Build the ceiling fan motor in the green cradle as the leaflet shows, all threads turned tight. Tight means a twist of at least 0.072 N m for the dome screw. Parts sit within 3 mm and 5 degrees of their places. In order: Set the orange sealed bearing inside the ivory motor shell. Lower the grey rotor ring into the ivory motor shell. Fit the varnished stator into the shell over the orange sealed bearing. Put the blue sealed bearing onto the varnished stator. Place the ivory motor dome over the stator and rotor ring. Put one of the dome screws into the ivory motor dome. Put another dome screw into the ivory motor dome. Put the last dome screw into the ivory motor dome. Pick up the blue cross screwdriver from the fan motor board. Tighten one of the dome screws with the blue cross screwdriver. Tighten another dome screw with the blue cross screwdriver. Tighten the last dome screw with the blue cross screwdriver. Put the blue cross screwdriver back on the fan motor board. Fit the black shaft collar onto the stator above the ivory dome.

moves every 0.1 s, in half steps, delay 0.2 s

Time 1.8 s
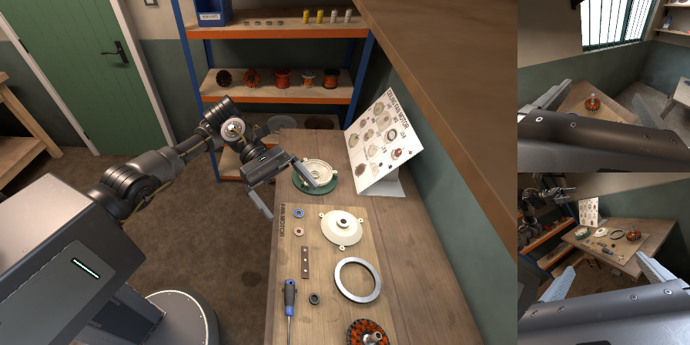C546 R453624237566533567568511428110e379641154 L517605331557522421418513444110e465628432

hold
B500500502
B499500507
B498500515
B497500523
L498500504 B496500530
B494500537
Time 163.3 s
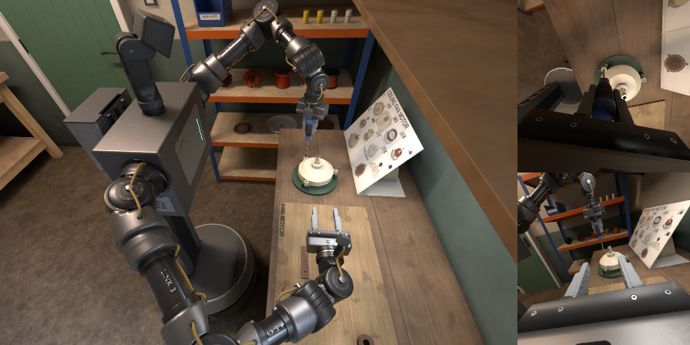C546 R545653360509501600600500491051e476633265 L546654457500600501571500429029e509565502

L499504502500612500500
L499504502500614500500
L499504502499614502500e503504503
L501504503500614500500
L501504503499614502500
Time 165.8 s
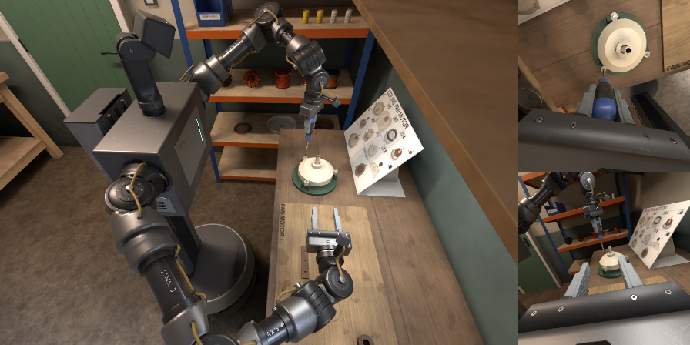C546 R545653360509501600600500491051e476633265 L546653457500600500457500410029e510568504

L498498499500384500500e502504501
L500500500500382500500e497496497
L500500500500384500500
L501498498502386501500e504506500
L500500500502384501500e500496496
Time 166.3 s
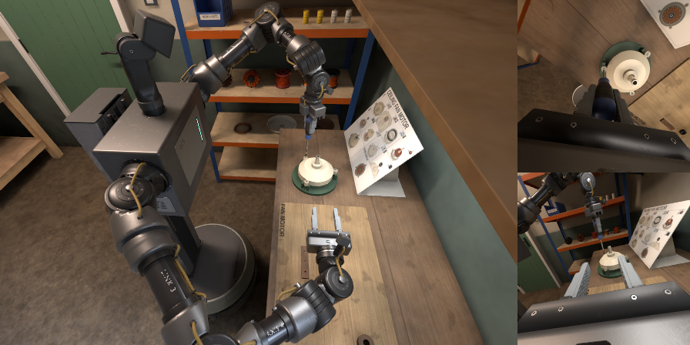C546 R545653361509501600600500491051e476633265 L547653457500600500556500417029e510568505

L500500500500384500500e498492495
L498500499500384500500
L500498500500384500500e500500500
L502500501500382500500e499496497
L500498500500382500500
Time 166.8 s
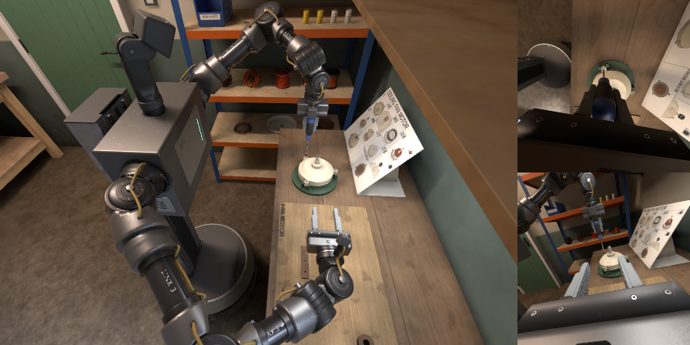C546 R545653360509501600600500491051e476633265 L546653457500600500600500506029e510568504

L500500500500390500500
L500506500500420500500e506512502
L499512502500448500500
L500508500500476500500
hold
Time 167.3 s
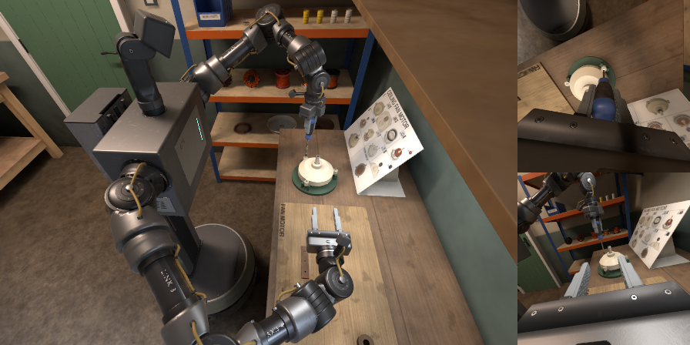C546 R545653360509501600600500491051e476633265 L547654457500600500558500581029e511570505

hold
hold
L500502500500546500500
L500504500500590500500
L500504500500612500500e494484493
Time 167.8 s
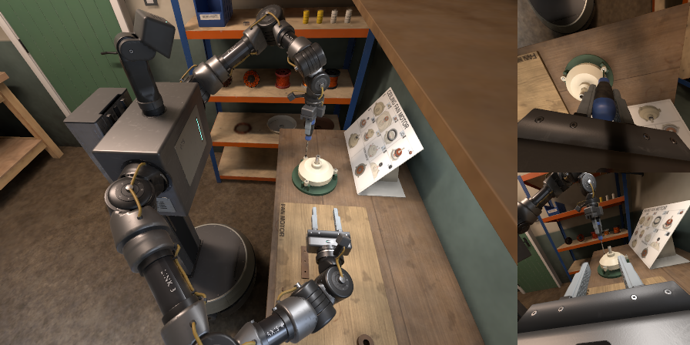C546 R545653360509501600600500491051e476633265 L547654457500600500555500584029e511570505

L500504500500614500500
L500504500500614500500
L500504500500614500500e492484494
L499504502500614500500
L497504501500614500500
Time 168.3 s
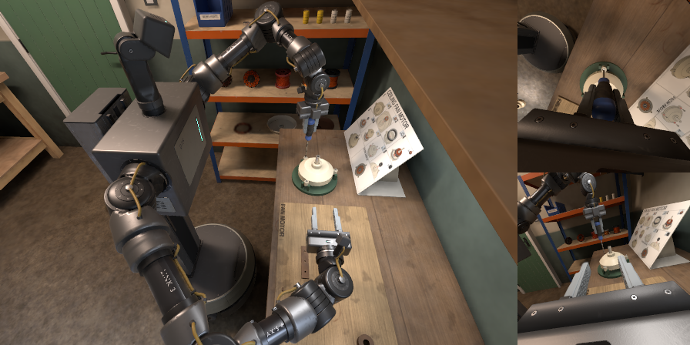C546 R545653360509501600600500491051e476633265 L547654457499600500600501502029e510566503

L499504502500614500500e501502503
L499504502500614500500
L499504502500614500500
L499504502500614500500e500500500
L499504502500614500500
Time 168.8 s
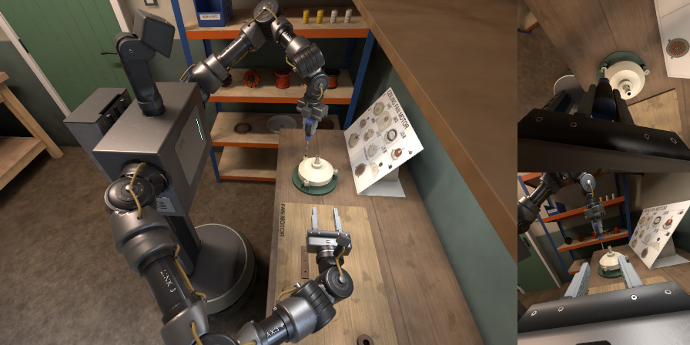C546 R545653360509501600600500491051e476633265 L546654457500600500555500417029e509565502

L501504503499612502500
L501504503499614502500e500500500
L499504502500614500500e505510504
L499504502500614500500
L499504502500614500500
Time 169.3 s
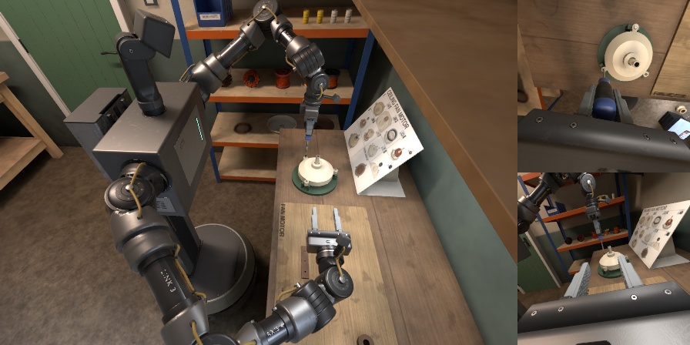C546 R545653360509501600600500491051e476633265 L547654457500600500460500408029e509565503

L501504503500614500500e504506502
L502504501500614500500
L502504501500614500500
L500504500500614500500e501502498
L500504500500614500500
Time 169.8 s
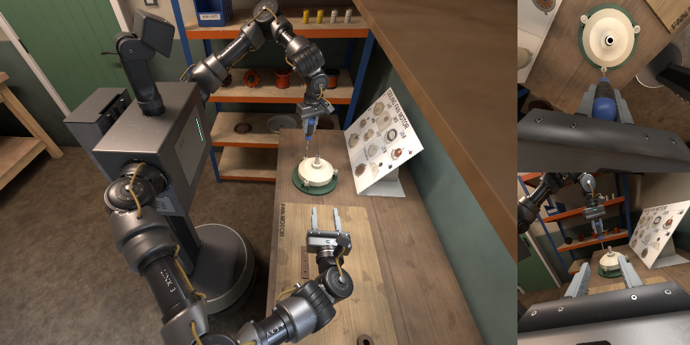C546 R545653360509501600600500491051e476633265 L547654457500600500401500485029e509564503

L502502501500606500500
L501496503500558500500
L499490502500500500500
L499490502500442500500
L498494499502404501500
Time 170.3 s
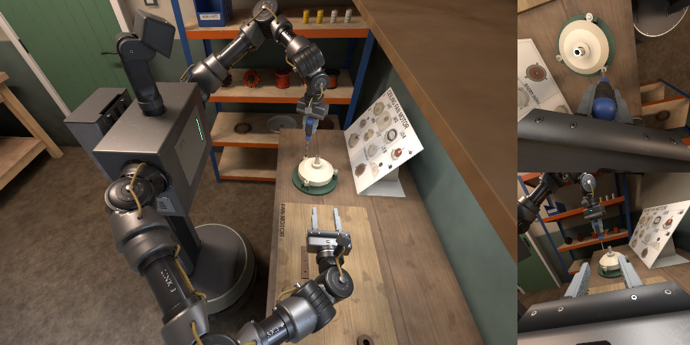C546 R545653360509501600600500491051e476633265 L547654457500600500417500556029e508564503

L498498499502388501500
L500500500500386500500e503508503
L500500500501386498500
L498500499501384498500
L498498499500384500500e506512507
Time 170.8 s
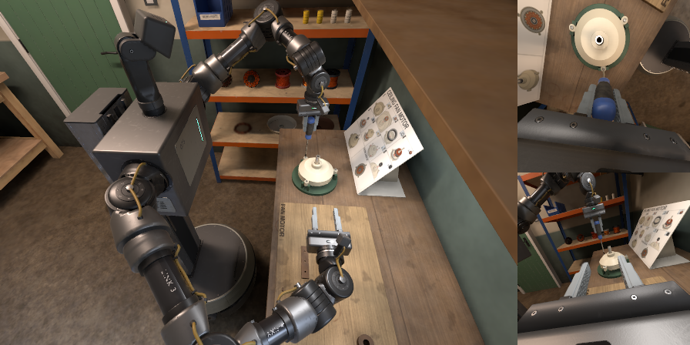C546 R545653360509501600600500491051e476634265 L547653457499600500404500472029e509566504

L500500500500382500500
L500500500500384500500e498496499
L498500499500384500500
L498498499500384500500e500502500
L498498499500382500500e499498497
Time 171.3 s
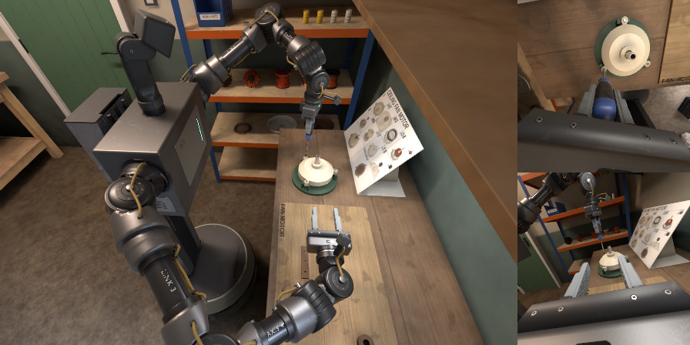C546 R545653360509501600600500491051e476633265 L547653457500600500476500403029e510568505

L500500500500384500500e498492495
L501500498500384500500
L500498500500384500500e504506502
L500500500500384500500e499496497
L500500500500384500500
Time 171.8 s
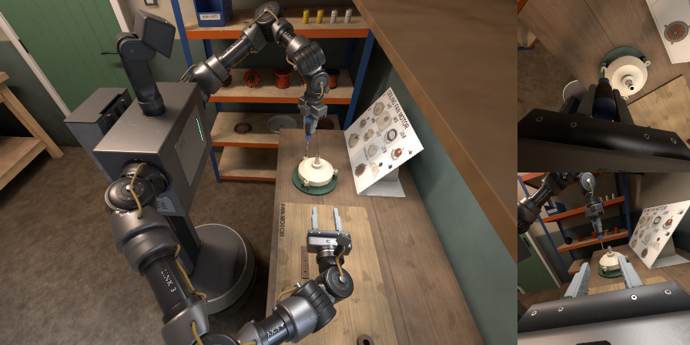C546 R545653360509501600600500491051e476633265 L546653457500600500572500430029e510569505

L500498500500382500500e503504499
L500498500500384500500e499496497
L500500500500384500500e498494495
L500500500500382500500
L500500500500388500500e502504501
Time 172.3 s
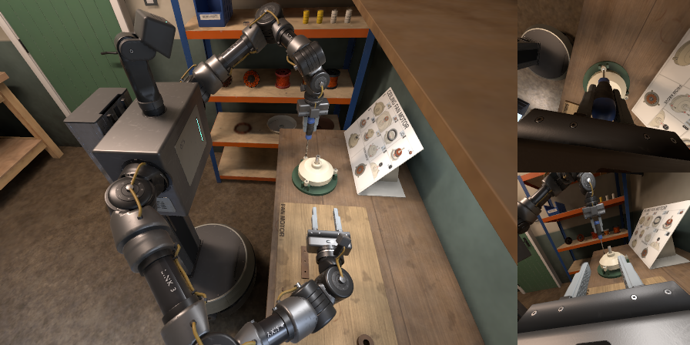C546 R545653360509501600600500491051e476633265 L547653457500600500596500527029e510568504

L502506501500418500500
L499510502500452500500
L500508500500478500500
L500504500500492500500
hold
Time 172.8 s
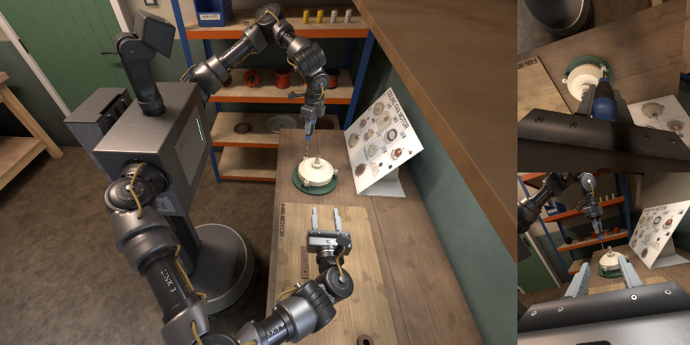C546 R545653360509501600600500491051e476633265 L547654457500600500554500584029e511570505

hold
L500502500500546500500e497492497
L500504500500590500500
L499504502500612500500e493484495
L500504500500612500500
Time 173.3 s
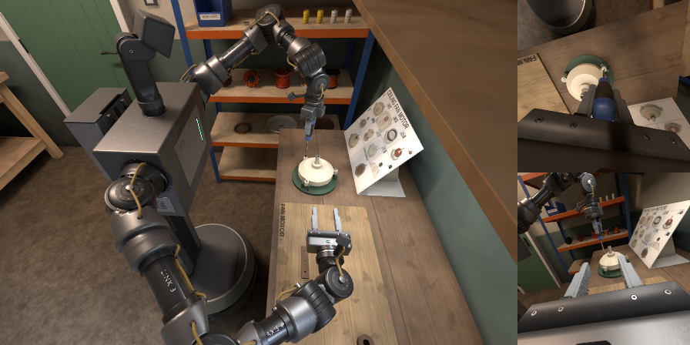C546 R545653360509501600600500491051e476633265 L547654457500600500569500572029e511568504

L500504500500614500500
L500504500500612500500e493486491
L499504502500612500500
L499504502500612500500e500500500
L499504502500614500500
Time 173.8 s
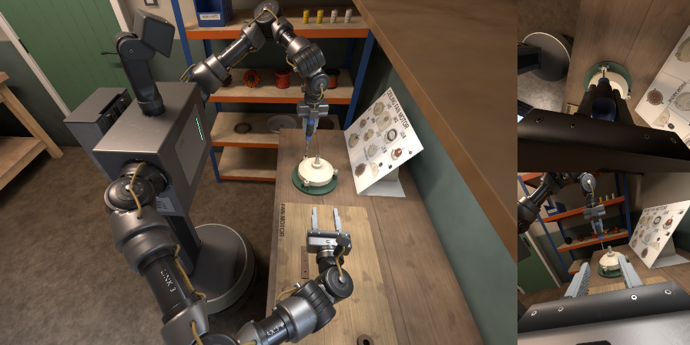C546 R545653360509501600600500491051e476634265 L547655457500600500598500482029e509565502

L499504502500612500500
L499504502500614500500e501504503
L499504502500612500500
L499504502500612500500
L499504502500614500500e502502501
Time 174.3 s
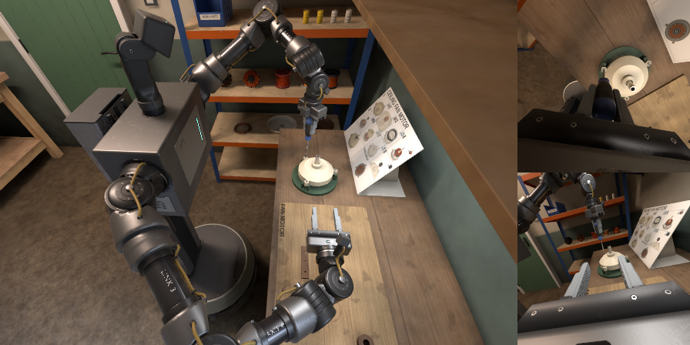C546 R545653360509501600600500491051e476633265 L546655457500600500537500407029e509565503

L499504502500614500500
L501504503500612500500
L501504503500614500500e501506503
L500504500500612500500
L502504501500612500500
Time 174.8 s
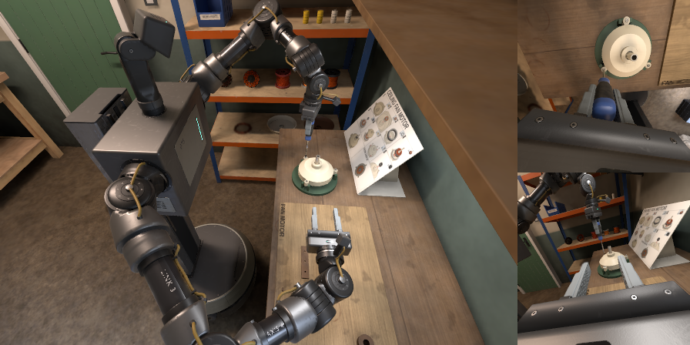C546 R545653360509501600600500491051e476633265 L546655457500600500442500419029e509565503

L502504501500614500500e501500498
L500504500500612500500e505510504
L500504500500612500500
L502504501500614500500
L502502501500604500500e504504502
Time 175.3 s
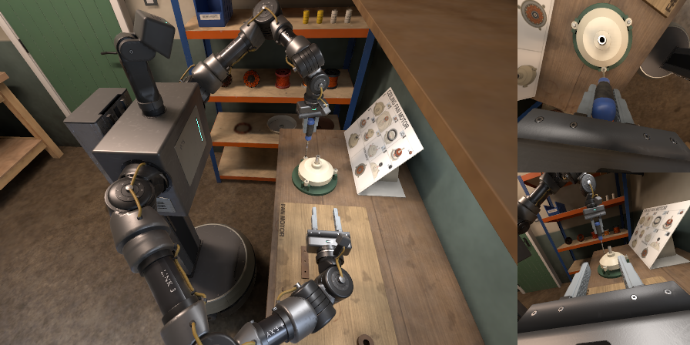C546 R545653360509501600600500491051e476634265 L547655457500600500400500505029e509565503

L500496500500556500500
L499490502500500500500
L499490502500442500500
L498494499500404500500
L498498499500386500500e503508503
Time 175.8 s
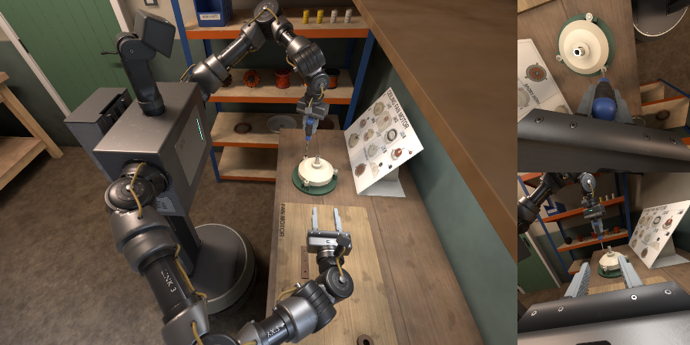C546 R545653360509501600600500491051e476633265 L547654457500600500413500549029e509565503

L500500500500384500500
L500500500500384500500
L498500499500386500500
L497500501500384500500e499496497
L499500502500384500500
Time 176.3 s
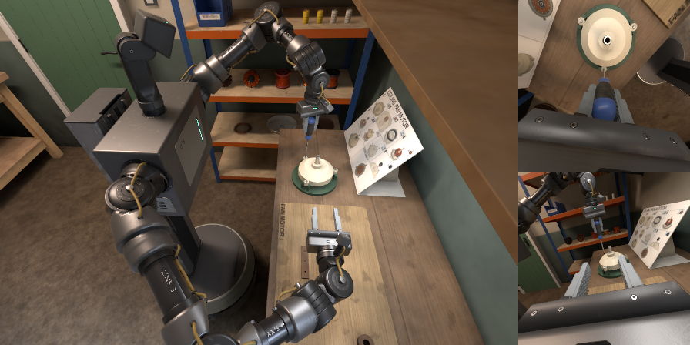C546 R545653360509501600600500491051e476633265 L547653457500600500412500453029e510569505

L498498499500384500500e501500498
L498498499500384500500e500498496
L501500498502384501500e499492493
L501500498500384500500
L500498500500384500500e502504501
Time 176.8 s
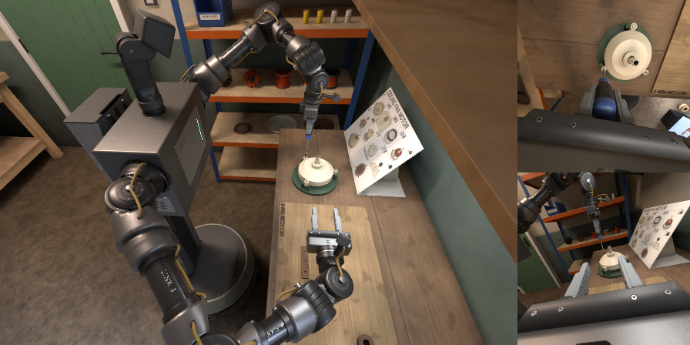C546 R545653360509501600600500491051e476633265 L546653457500600500497500400029e510568504

L500498500500384500500e497494497
L500498500500384500500
L498500499500382500500e504506502
L500500500500384500500e499496497
L500500500500384500500e498494495
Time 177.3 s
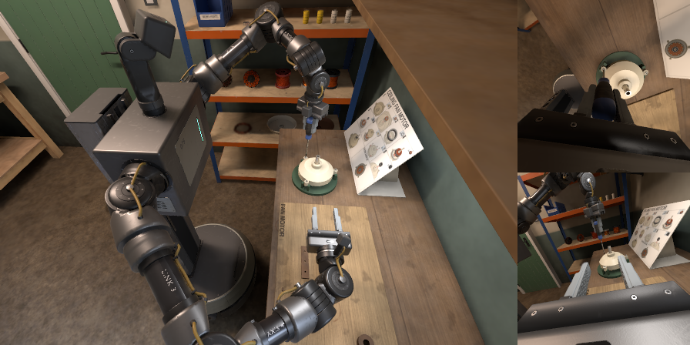C546 R545653360509501600600500491051e476633265 L547653457500600500585500447029e510569505

L500498500500384500500
L500498500500382500500e501500498
L502500501500384500500e500494496
L500500500500390500500
L500506500500418500500
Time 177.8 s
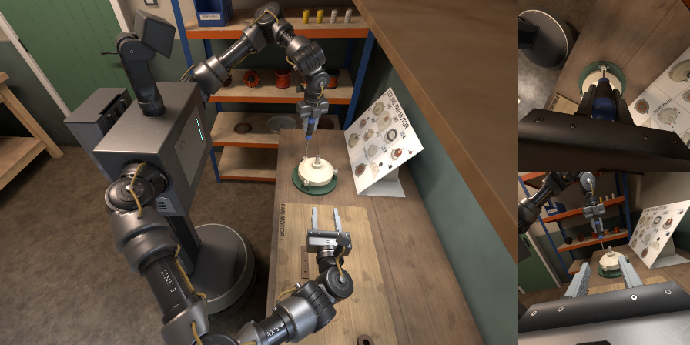C546 R545653360509501600600500491051e476633265 L547653457500600500588500547029e510568504

L500512500500452500500
L499510502500478500500
L499504502500492500500
hold
hold
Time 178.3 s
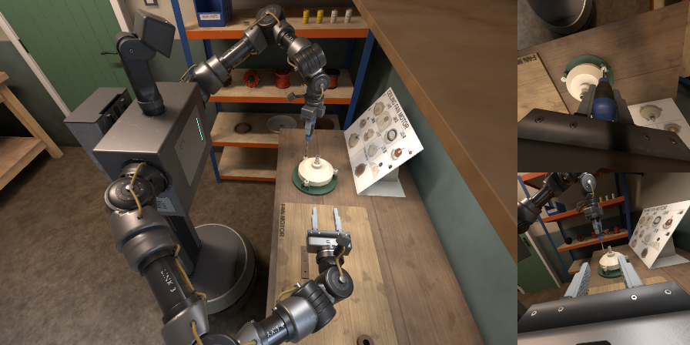C546 R545653360509501600600500491051e476633265 L547655457500600500553500585029e511570505

L500502500500546500500e496490494
L500504500500590500500
L500504500500612500500
L500504500500614500500e495486491
L500504500500614500500
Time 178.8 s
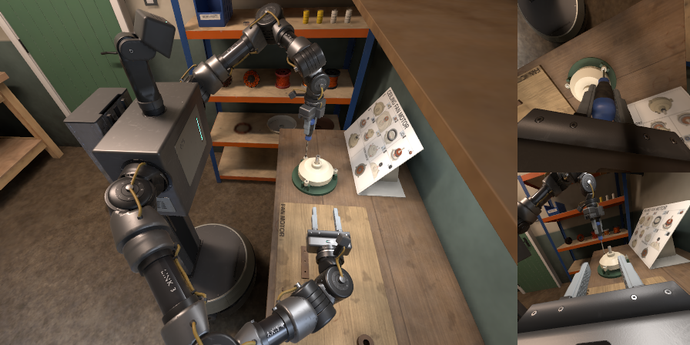C546 R545653360509501600600500491051e476633265 L547655457500600500581500558029e510568504

L500504500500614500500
L498504499500614500500e495486491
L499504502500614500500e498496499
L499504502500612500500
L499504502500614500500
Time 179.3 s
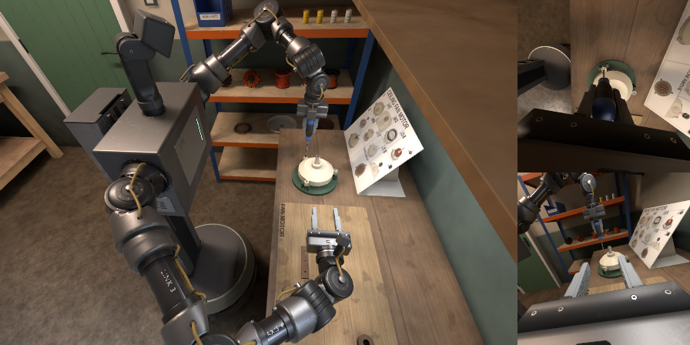C546 R545653360509501600600500491051e476633265 L546655457500600500593500463029e509565502

L499504502500614500500e499502502
L499504502500612500500
L499504502500614500500
L499504502500614500500e500498500
L499504502500614500500e505508504
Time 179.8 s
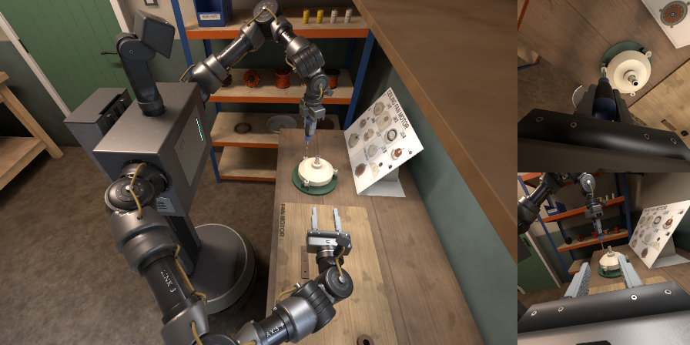C546 R545653360509501600600500491051e476634265 L546655457500600500519500402029e508564502

L501504503500614500500
L501504503499614502500
L502504501500614500500e504508502
L500504500500614500500
L500504500500614500500
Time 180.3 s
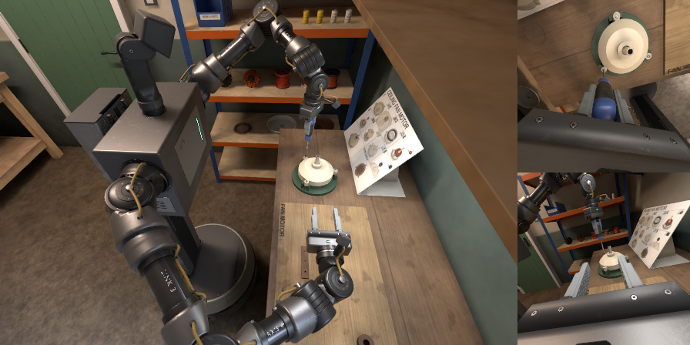C546 R545653360509501600600500491051e476633265 L547655457500600500427500432029e509565503

L501504503500614500500e501502503
L500504500500612500500
L502504501500614500500
L502502501500604500500
L500496500
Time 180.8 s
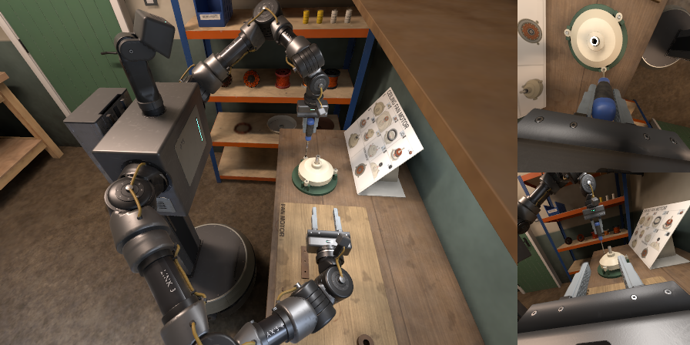C546 R545653360509501600600500491051e476633265 L547655457500600500403500524029e509564502

L500490500500500500500
L499490502500444500500
L499494502500404500500
L498498499500388500500
L500500500500386500500
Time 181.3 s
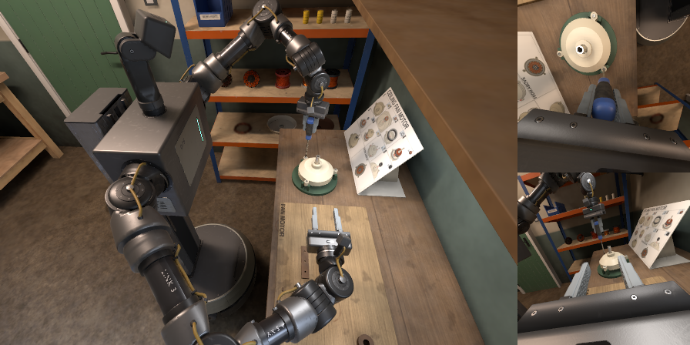C546 R545653360509501600600500491051e476633265 L547654457500600500406500533029e508565503

L500500500500384500500e502504501
L498500499500384500500
L496498498500384500500
L498500499500384500500e505510504
L500500500502384501500
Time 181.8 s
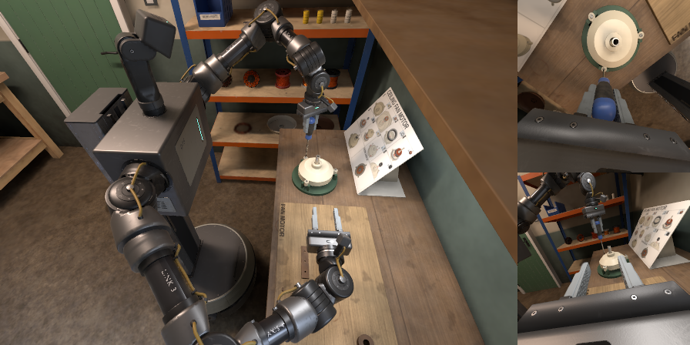C546 R545653360509501600600500491051e476633265 L547653457500600500423500436029e510568505

L500500500502384501500e500496496
L500500500500382500500
L498498499500382500500e501502503
L498498499500384500500e499498497
L500500500500384500500e498492495
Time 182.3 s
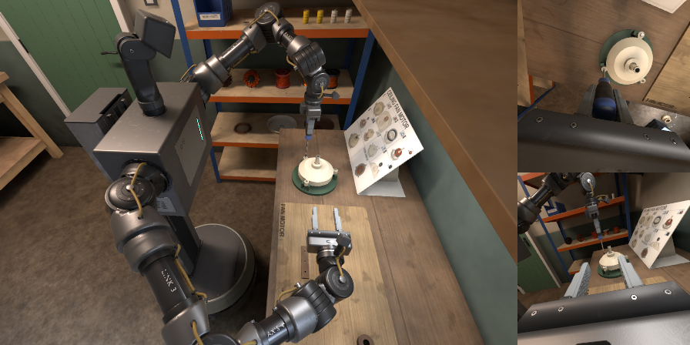C546 R545653360509501600600500491051e476633265 L546654457500600500517500402029e510569505

L501500498500384500500
L501498498500384500500e502504501
L500500500500384500500e499496497
L500500500500384500500
L500498500500384500500e502504501
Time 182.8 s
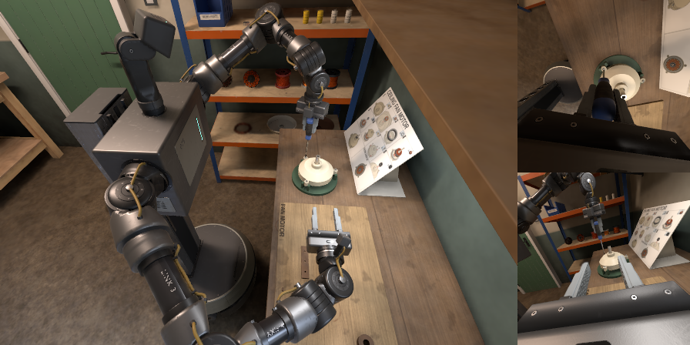C546 R545653360509501600600500491051e476633265 L547654457500600500594500465029e510568504

L500500500500384500500e497496497
L502498501502384501500
L500500500500388500500e502504501
L500506500500416500500
L499512502500450500500
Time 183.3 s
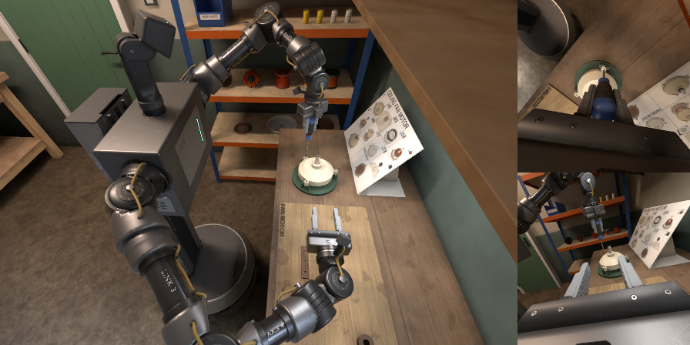C546 R545653360509501600600500491051e476633265 L547653457500600500578500563029e510569504

L499508502500478500500
L499504502500492500500
hold
hold
L500502500500546500500
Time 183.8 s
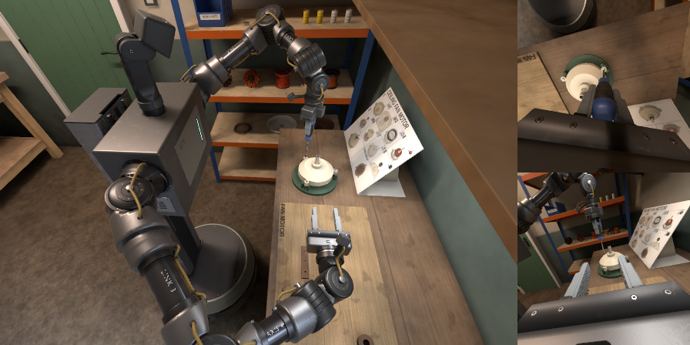C546 R545653360509501600600500491051e476633265 L547655457500600500552500585029e511570505

L500504500500590500500e496488494
L500504500500612500500
L500504500500614500500
L500504500500616500500e494486493
L500504500500614500500
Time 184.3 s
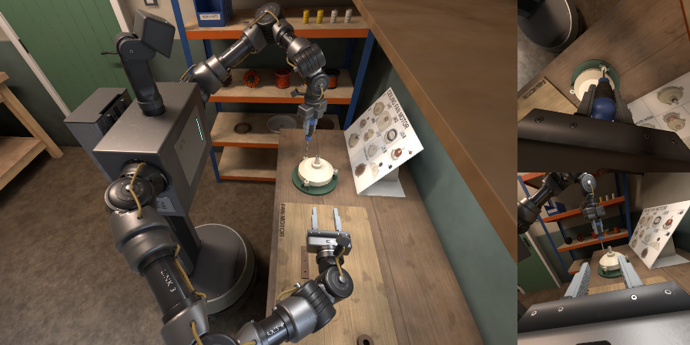C546 R545653360509501600600500491051e476633265 L547655457500600500591500541029e510568504

L500504500500612500500
L500504500500614500500
L499504502500614500500e500500500
L499504502500614500500
L499504502500614500500
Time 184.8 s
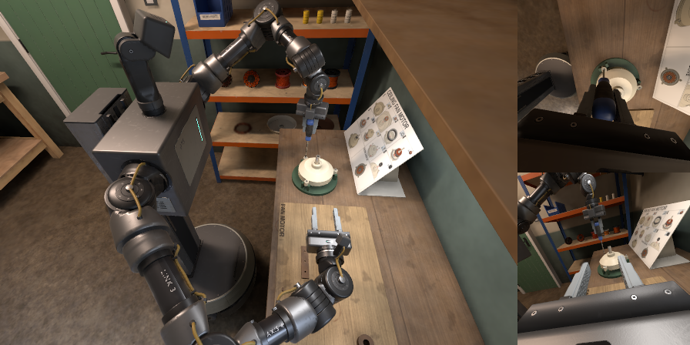C546 R545653360509501600600500491051e476633265 L547655457500600500583500445029e509565502

L499504502500614500500e503506503
L499504502500614500500
L501504503500614500500
L501504503500614500500e499502502
L499504502500614500500
